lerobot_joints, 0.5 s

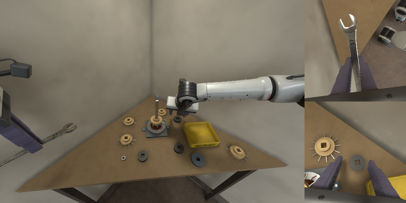R joints 96 39 -109 105 -119 72 93, 563 -210 64, 46 -15 -88, -33 -94 -2, 62. L joints 138 64 -120 120 114 -93 -1, 360 290 220, 0 0 -100, -80 -60 0, 17. Torso joints 326. Base. Camera 155 -11 506, 76 -11 -64, -14 -99 0
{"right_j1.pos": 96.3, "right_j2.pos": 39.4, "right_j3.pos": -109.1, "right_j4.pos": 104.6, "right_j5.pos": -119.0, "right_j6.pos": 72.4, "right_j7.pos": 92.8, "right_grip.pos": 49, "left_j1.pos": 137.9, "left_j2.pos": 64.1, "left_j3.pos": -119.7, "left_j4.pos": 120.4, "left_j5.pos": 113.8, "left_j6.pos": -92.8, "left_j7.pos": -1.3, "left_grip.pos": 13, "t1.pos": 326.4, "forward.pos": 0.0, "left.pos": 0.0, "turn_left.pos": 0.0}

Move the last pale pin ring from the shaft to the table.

{"right_j1.pos": 102.8, "right_j2.pos": 50.5, "right_j3.pos": -108.9, "right_j4.pos": 126.0, "right_j5.pos": -121.2, "right_j6.pos": 53.1, "right_j7.pos": 58.6, "right_grip.pos": 39, "left_j1.pos": 137.9, "left_j2.pos": 64.0, "left_j3.pos": -119.7, "left_j4.pos": 120.2, "left_j5.pos": 113.9, "left_j6.pos": -92.9, "left_j7.pos": -1.4, "left_grip.pos": 0, "t1.pos": 326.6, "forward.pos": 0.0, "left.pos": 0.0, "turn_left.pos": 0.0}
